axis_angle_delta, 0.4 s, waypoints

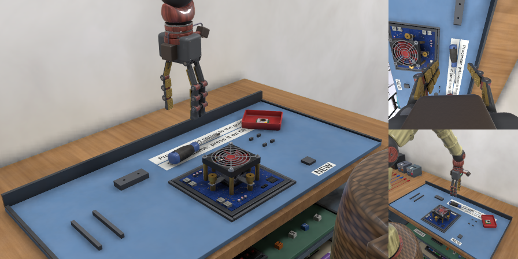R 638 163 153, 0 0 -100, 93 37 1, 80. Camera -304 622 596, 80 -41 -43, -48 -88 -4

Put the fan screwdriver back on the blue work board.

done
